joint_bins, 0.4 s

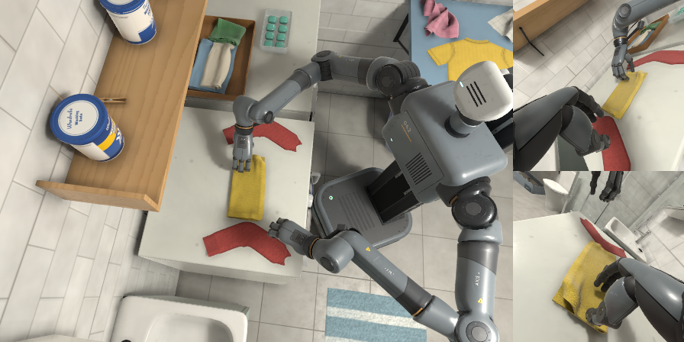R joints 21 52 -17 105 79 -71 -33, 569 -240 887, 3 3 -100, 48 88 4, 42, tips 17 18 123, 26 76 124, 6 77 125, -15 76 121. L joints 60 75 -66 128 66 -35 23, 544 68 990, 14 -17 -98, -59 78 -22, 34, tips 17 -22 123, 26 -73 125, 6 -72 124, -15 -72 121. Torso joints 637. Base. Camera 692 213 2095, -11 -31 -94, -94 34 0

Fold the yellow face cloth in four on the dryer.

126 125 125 124 125 132 124 112 128 128 128 128 128 128 128 128 128 128 128 128 128 128 128 128 128 128 128 91 128 128 128 128 128 128 128 128 128 128 128 128 128 128 128 128
